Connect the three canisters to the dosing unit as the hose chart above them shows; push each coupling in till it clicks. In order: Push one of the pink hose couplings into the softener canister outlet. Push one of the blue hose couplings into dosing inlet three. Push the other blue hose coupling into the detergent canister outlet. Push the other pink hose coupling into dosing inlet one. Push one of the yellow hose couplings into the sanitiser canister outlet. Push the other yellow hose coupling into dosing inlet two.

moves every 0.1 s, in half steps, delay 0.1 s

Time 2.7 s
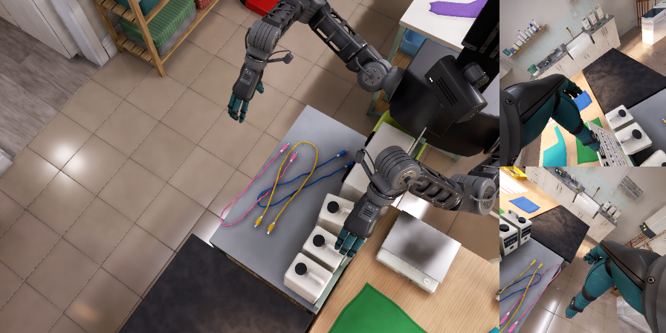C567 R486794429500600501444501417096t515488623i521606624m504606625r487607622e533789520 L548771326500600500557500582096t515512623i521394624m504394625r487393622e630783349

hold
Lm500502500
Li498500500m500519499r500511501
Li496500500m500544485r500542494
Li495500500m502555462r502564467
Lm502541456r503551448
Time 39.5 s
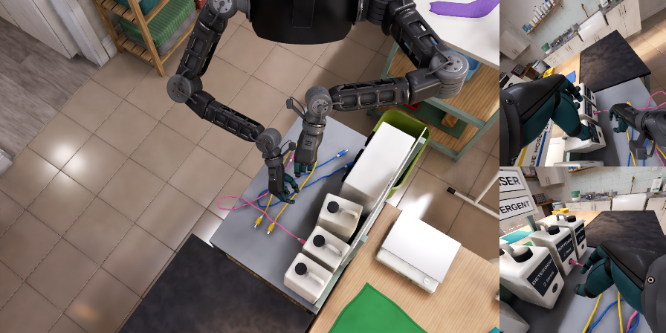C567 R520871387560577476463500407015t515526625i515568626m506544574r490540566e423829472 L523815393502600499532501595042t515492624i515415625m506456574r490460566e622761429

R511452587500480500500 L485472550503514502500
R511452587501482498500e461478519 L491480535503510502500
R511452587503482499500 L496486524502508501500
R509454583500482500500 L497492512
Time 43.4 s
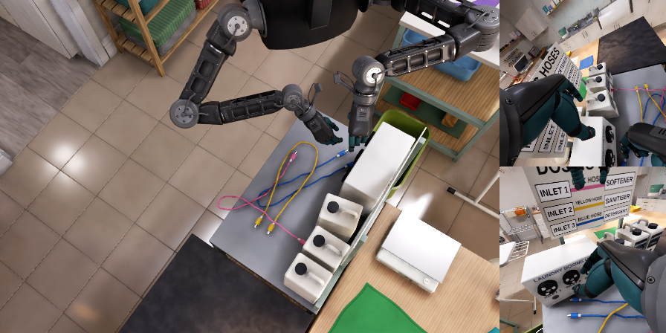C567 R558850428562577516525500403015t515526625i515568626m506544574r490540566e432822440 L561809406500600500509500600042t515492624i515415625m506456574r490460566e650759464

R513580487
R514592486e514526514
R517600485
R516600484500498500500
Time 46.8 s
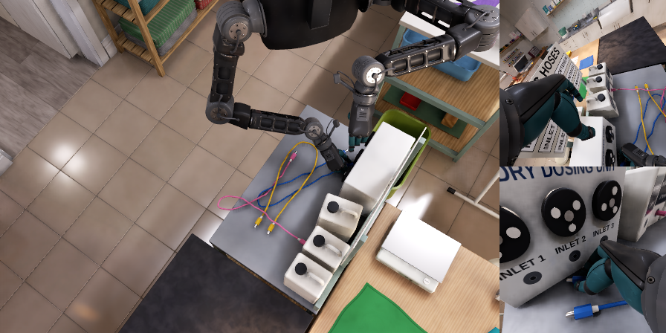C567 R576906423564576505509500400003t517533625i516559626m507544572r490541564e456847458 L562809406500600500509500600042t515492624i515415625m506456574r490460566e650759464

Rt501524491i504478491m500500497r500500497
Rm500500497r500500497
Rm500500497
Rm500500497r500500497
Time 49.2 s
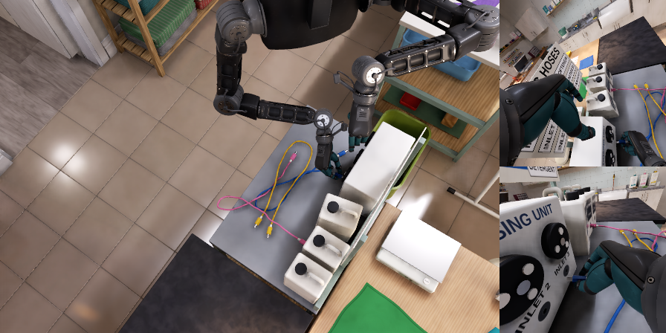C567 R562895410553577464443500418004t517533625i516559626m507545563r490543556e463852470 L561809406500600500509500600042t515492624i515415625m506456574r490460566e650759464

R495500489501510503500
R491502482502518504500e521502495
R491502482502518504500
R493500486502512501500
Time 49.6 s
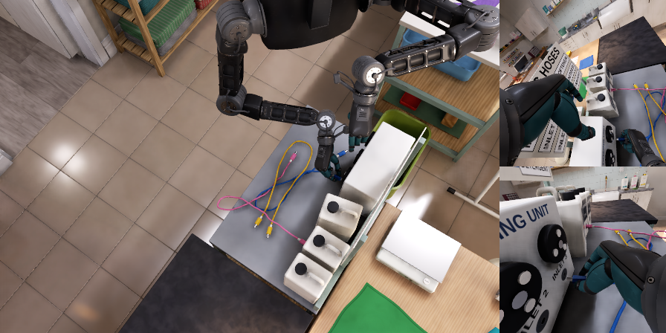C567 R560896406548578459435500424004t517533625i516559626m507545563r490543556e467853470 L562809406500600500509500600042t515492624i515415625m506456574r490460566e650759464

R497498493502506501500
hold
R500500500
hold
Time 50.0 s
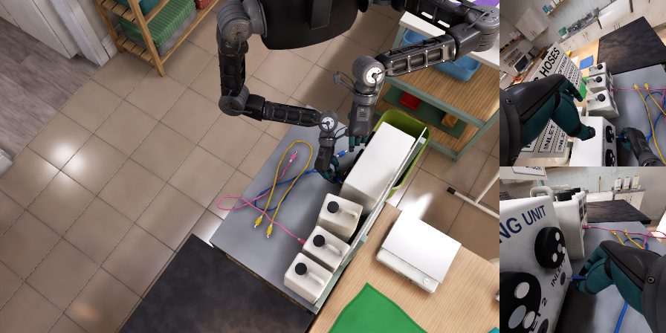C567 R560895406546579459433500425004t517533625i516559626m507545563r490543556e468853470 L562809406500600500509500600042t515492624i515415625m506456574r490460566e650759464

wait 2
R505500496
R510498492
R510498492
R506500494
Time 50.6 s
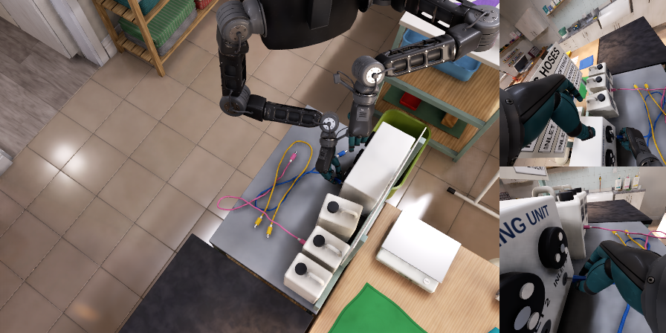C567 R561895404546579459433500425004t517533625i516559626m507545563r490543556e470853469 L562809406500600500509500600042t515492624i515415625m506456574r490460566e650759464

R505500496
R505500496
R505500496
R505500496
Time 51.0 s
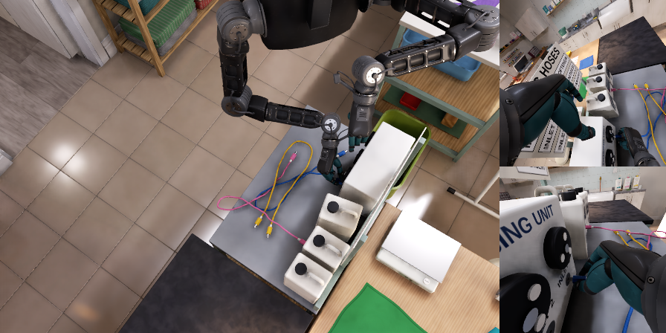C567 R562895404546579459433500425004t516533625i516559626m507545563r490543556e471853469 L561809406500600500509500600042t515492624i515415625m506456574r490460566e650759464

hold
Rt501513496i502488496
Rt501515495i502486495
Rt502517494i503484494
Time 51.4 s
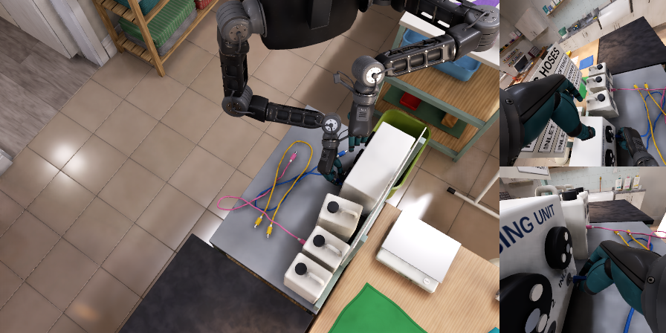C567 R562895404546579459433500425004t516533625i516559626m507545563r490543556e471853469 L561809406500600500509500600042t515492624i515415625m506456574r490460566e650759464

R504500498t503522491i504479491
R508498498501508503500t504532486i506469485
R514496497502512504500t504534484i505466482
R518494495
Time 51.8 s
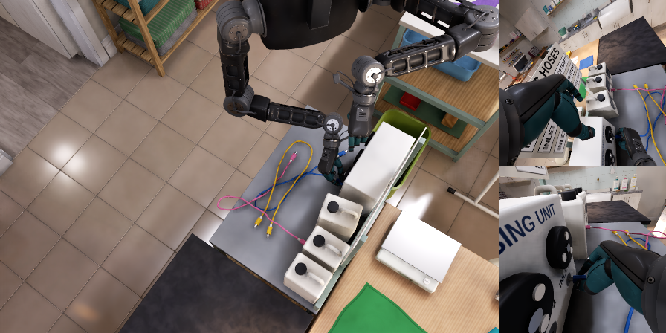C567 R563895404543580457430499429002t516535624i517559626m507545563r490543556e475853469 L561809406500600500509500600042t515492624i515415625m506456574r490460566e650759464

R517496492t505533484i506466482
R514496493500498500500
R520494492500496500500
R524494490
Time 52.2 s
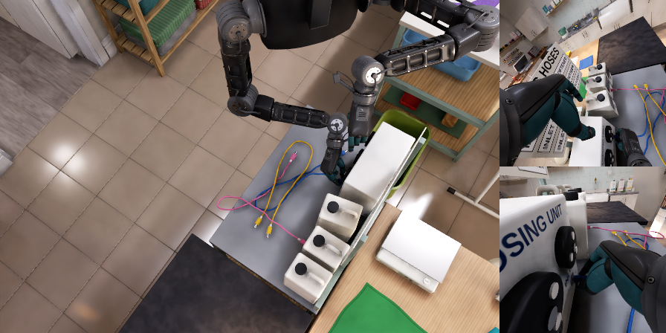C567 R565895403542581458430499428002t515536624i516560626m507545563r490543556e477853469 L561809406500600500509500600042t515492624i515415625m506456574r490460566e650759464

R527494489
R527494489499498497500
R526492491t508531485
hold
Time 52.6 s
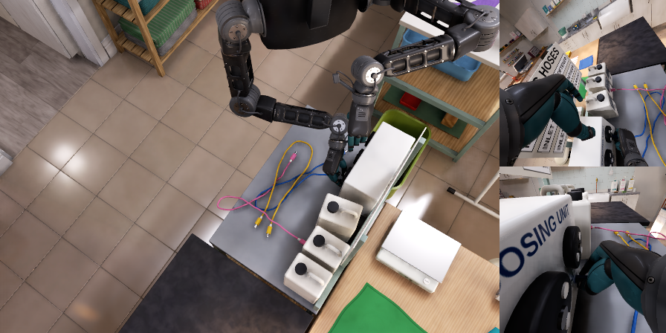C567 R566895402542581458430499428001t512537623i515560626m507545563r490543556e479853468 L561809406500600500509500600042t515492624i515415625m506456574r490460566e650759464

Rt507531485
hold
hold
R512496496
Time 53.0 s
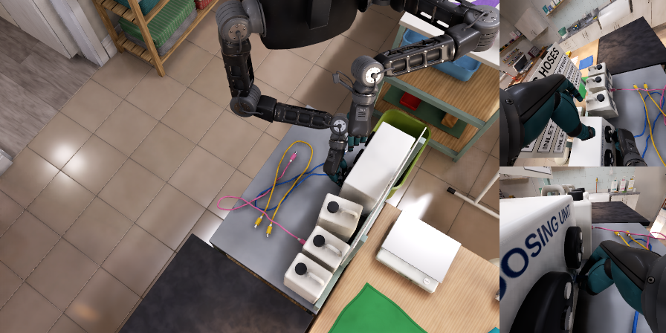C567 R567895402542581458430499428001t510538623i515561626m507545563r490543556e479852468 L561809406500600500509500600042t515492624i515415625m506456574r490460566e650759464

R503498499
R493500503
R487502505e479500498
R488502504
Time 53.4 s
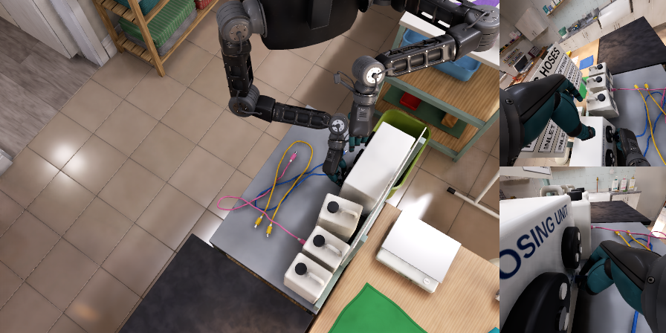C567 R566895402543580458431500428001t513536623i516560626m507545563r490543556e476853468 L562809406500600500509500600042t515492624i515415625m506456574r490460566e650759464

hold
hold
R493502503t503517494i503481493
R494502501t499500500i500499500
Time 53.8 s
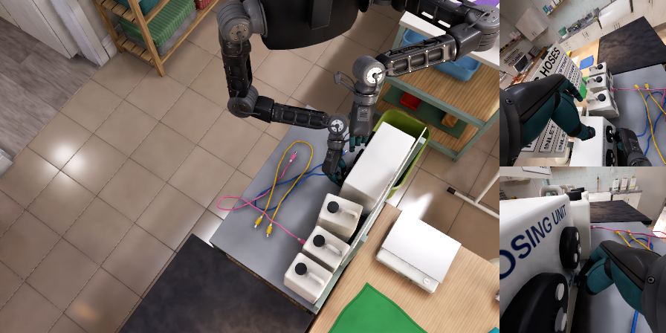C567 R566895402544580458431500427002t513536624i517560626m507545563r490543556e476853468 L562809406500600500509500600042t515492624i515415625m506456574r490460566e650759464

Rt500498500i499502500
R494500501t500496500i499504500
Rt501492500i499509499m500500502r500499502
R496494502t501491500m500498506r500498506
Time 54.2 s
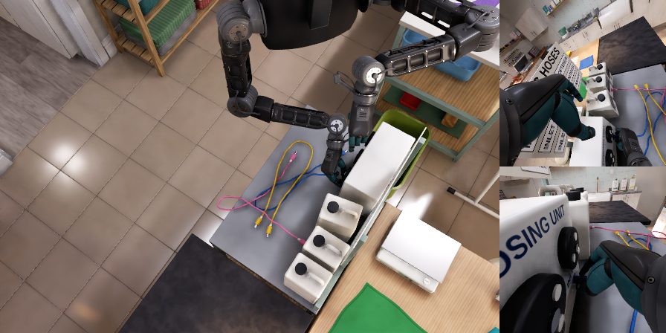C567 R565895403543580458431500428009t513531624i516564626m507545563r490543556e476853468 L561809406500600500509500600042t515492624i515415625m506456574r490460566e650759464

R485478512t501494500i499504499m500499505r500497507
R473464523500496500500t501498500m500500506r500498506
R471468529500478500500t501501500m499500506r500499504
R477478530498460499500i500499500m500500502r500500503
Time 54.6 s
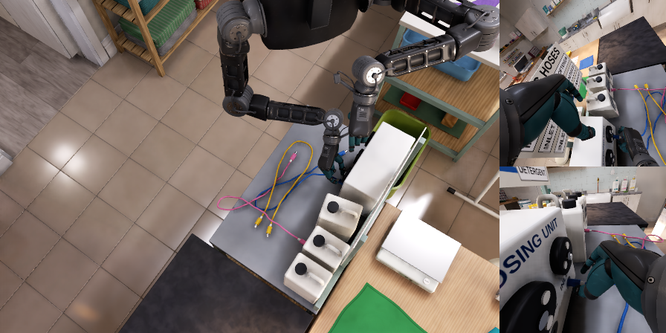C567 R561889407546580461436500423016t514525624i515569625m507544571r490540564e468853469 L562809406500600500509500600042t515492624i515415625m506456574r490460566e650759464

R479486534498450499500m500500502e403478483
R483490537499446497500m500500502e403470476
R484494535499446497500e409464475
R487496534499446497500
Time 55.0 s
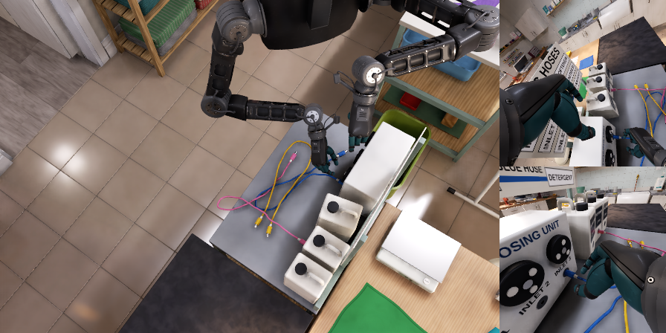C567 R557887415558579481470499405015t515526624i515568625m506544573r490540566e448847465 L561809406500600500509500600042t515492624i515415625m506456574r490460566e650760464

R488500533499444497500m500500501
R492504530499444497500
R494506527501446498500
R498508525502446497500e461448450
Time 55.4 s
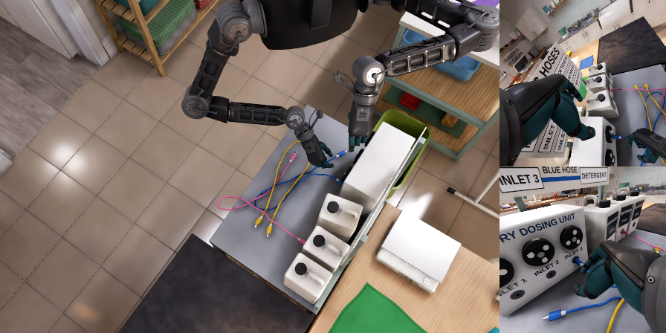C567 R555887423562578506511499401015t515526624i515568625m506544574r490540566e434837458 L561809406500600500509500600042t515492624i515415625m506456574r490460566e650759464

R499512523502444497500e471446442
R498516521501448498500e485450444
R504524519499462497500e499470458
R508532517501476498500e511490476
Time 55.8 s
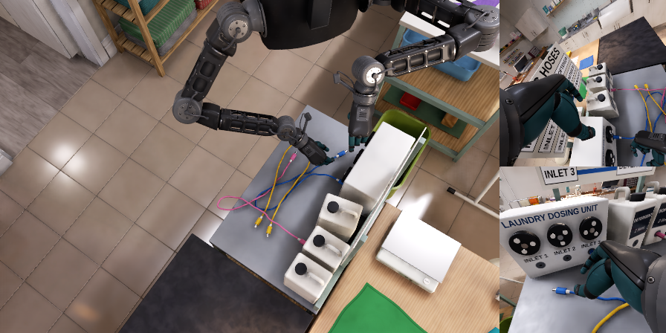C567 R555890429557577528545499411015t515526624i515568625m506544574r490540566e431828448 L561809406500600500509500600042t515492624i515415625m506456574r490460566e650759464

R510532514e514506493
R508524506500496500500
R505514503
hold
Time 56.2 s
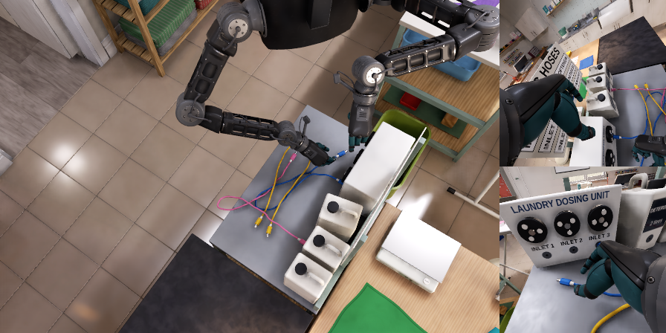C567 R557896431556577532550500413015t515526624i515568625m506544574r490540566e433829447 L562809406500600500509500600042t515492624i515415625m506456574r490460566e650759464

hold
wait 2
R524514504500502500500
R545528511500504500500
R552536516
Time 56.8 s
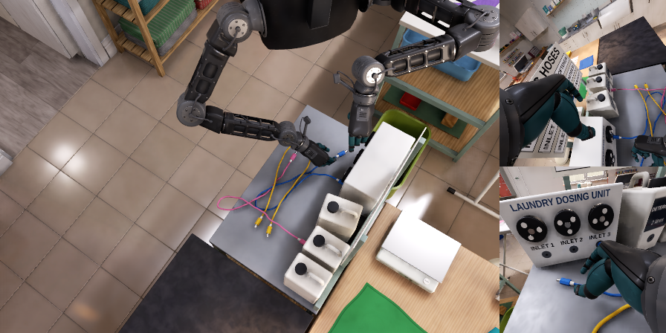C567 R560898431556577531549500413015t515526624i515568625m506544574r490540566e438834449 L561809406500600500509500600042t515492624i515415625m506456574r490460566e650759464

R543536512500502500500
R524530507
R511524505
R503514502
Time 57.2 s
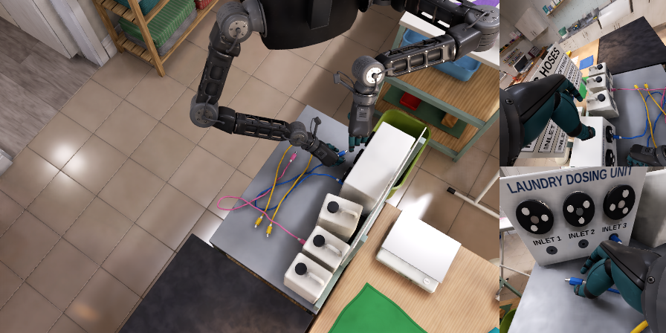C567 R568905434556577531548500412015t515526624i515568625m506544574r490540566e444839452 L562809406500600500509500600042t515492624i515415625m506456574r490460566e650759464

R502504501
hold
hold
Rt499504500i500496500 L492520483499496497500
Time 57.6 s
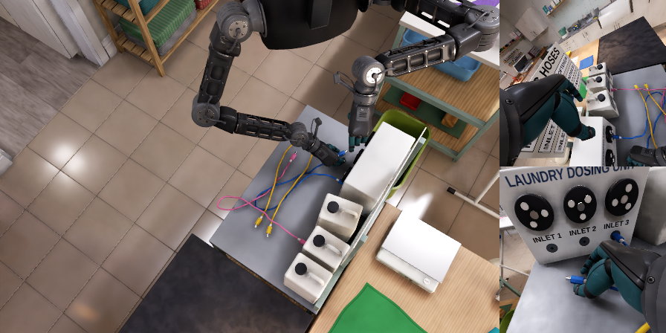C567 R568906434556577531548500412015t516526624i515568625m506544574r490540566e445839452 L561809406500600500509500600042t515492624i515415625m506456574r490460566e650759464

R500504500 L484540463501492496500
Ri500495500 L476556446499490494500
Rt499504500i500495500 L473564436500488493500
Rt499504500i500495500 L469572431500488493500
